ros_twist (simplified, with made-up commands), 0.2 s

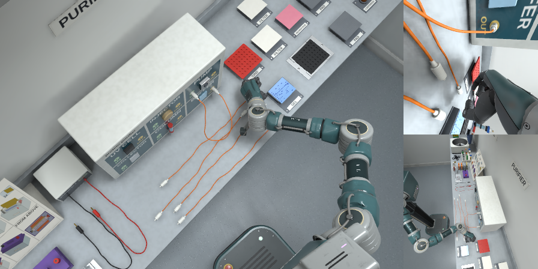R 597 -412 38, 4 -77 -63, 100 7 -2, 14, tips 17 26 107, 17 68 108, 6 44 74, -10 41 66, -22 40 59. Base. Camera 292 161 1483, 20 -19 -96, -66 -76 1

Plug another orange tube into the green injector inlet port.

twist: {linear: {x: 0.004, y: -0.004, z: -0.013}, angular: {x: 0.00, y: 0.00, z: 0.00}}
gripper: {position: 0.014}
thumb: {thumb_x: 0.000, thumb_y: 0.000, thumb_z: 0.000}
index: {index_x: 0.000, index_y: 0.000, index_z: 0.000}
middle: {middle_x: 0.000, middle_y: 0.000, middle_z: 0.000}
ring: {ring_x: 0.000, ring_y: 0.000, ring_z: 0.000}
little: {little_x: 0.000, little_y: 0.000, little_z: 0.000}
cmd_vel: {linear: {x: 0.000, y: 0.000}, angular: {z: 0.00}}
